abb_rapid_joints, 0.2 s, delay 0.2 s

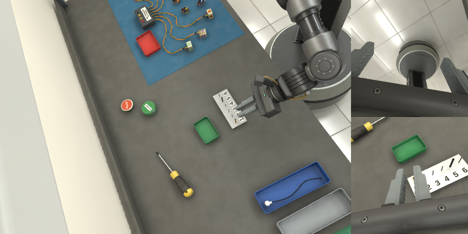R joints 102 -18 -144 40 -85 2 -155, 722 -197 105, 41 -71 -58, -87 -50 0, 14. L joints 131 18 -129 80 -74 42 144, 584 245 224, 0 0 -100, 0 -100 0, 110. Torso joints 654. Camera 1055 -70 984, -26 -34 -90, -34 91 -24
T_ROB_R: MoveAbsJ [101.7,-17.9,-144.0,40.3,-84.8,1.7,-155.5], vmax, fine, tool0;
T_ROB_R: g_MoveTo 14.4;
T_ROB_L: MoveAbsJ [131.2,18.5,-128.9,80.4,-74.3,42.0,144.2], vmax, fine, tool0;
T_ROB_L: g_MoveTo 110.0;
Set_torso [653.6];

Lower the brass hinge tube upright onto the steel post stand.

Stop;
